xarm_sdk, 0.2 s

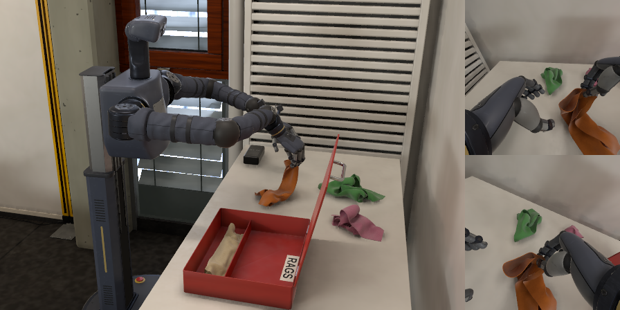R 603 103 949, 0 25 -97, 98 -21 -5, 0, tips 16 43 123, 21 56 126, 4 53 124, -13 49 122, -28 51 109. L 563 226 954, 22 -57 -79, -96 -28 -7, 62, tips 15 -8 125, 21 -85 125, 4 -86 125, -12 -86 122, -28 -88 109. Base. Camera 701 -1811 1747, -16 91 -38, 98 17 0
right.set_servo_cartesian([603.3, 103.4, 948.8, -177.1, -14.1, 77.4])
right.set_gripper_position(0)
right.move_thumb(15.8, 43.1, 122.8)
right.move_index(21.5, 56.1, 125.9)
right.move_middle(3.6, 53.4, 124.2)
right.move_ring(-12.7, 49.0, 121.6)
right.move_little(-27.7, 50.9, 109.4)
left.set_servo_cartesian([563.1, 225.6, 953.8, -174.8, -37.6, -77.0])
left.set_gripper_position(551)
left.move_thumb(15.1, -8.1, 124.6)
left.move_index(21.0, -85.2, 125.5)
left.move_middle(3.9, -85.6, 125.1)
left.move_ring(-12.2, -86.5, 121.9)
left.move_little(-27.5, -88.2, 109.2)
base.move(0.0, 0.0, 0.0)

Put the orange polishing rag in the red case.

right.set_servo_cartesian([603.3, 103.7, 948.9, -177.0, -14.1, 77.4])
right.move_thumb(17.2, 57.7, 116.6)
right.move_index(20.2, 43.7, 121.2)
right.move_middle(4.1, 49.7, 122.4)
left.set_servo_cartesian([569.3, 200.9, 937.1, -175.1, -38.1, -76.7])
left.set_gripper_position(555)
left.move_thumb(15.2, -7.9, 124.6)
left.move_index(21.3, -85.5, 125.5)
left.move_middle(3.9, -85.7, 125.1)
left.move_ring(-12.3, -86.1, 121.9)
left.move_little(-27.5, -88.0, 109.3)
base.move(-0.2, 0.0, 0.0)
